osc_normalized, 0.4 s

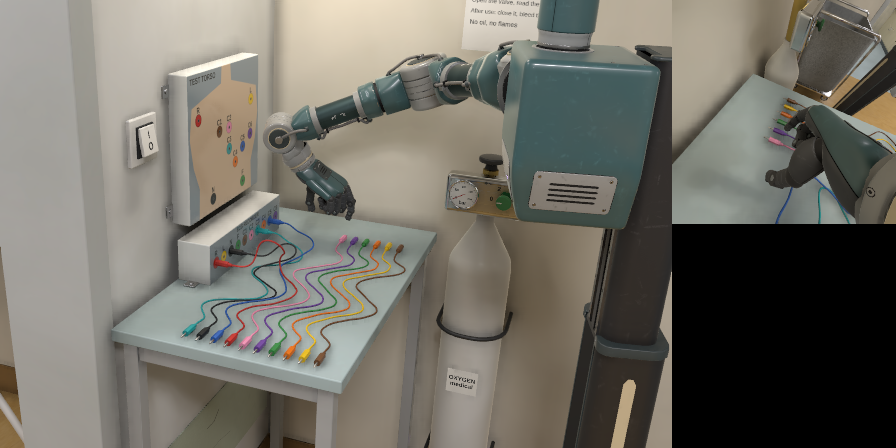R 421 -519 73, 1 -35 -94, -98 19 -8, 48, tips 15 3 124, 15 90 124, 7 44 74, -10 40 66, -22 39 60. Base. Camera 222 1074 656, 11 -93 -36, -99 -13 4

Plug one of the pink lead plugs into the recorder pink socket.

[0.001, -0.004, -0.049, 0.000, 0.000, 0.000, -0.01, 0.000, 0.000, 0.000, 0.000, 0.000, 0.000, 0.000, 0.000, 0.000, 0.000, 0.000, 0.000, 0.000, 0.000, 0.000, 0.000, 0.000, 0.000]
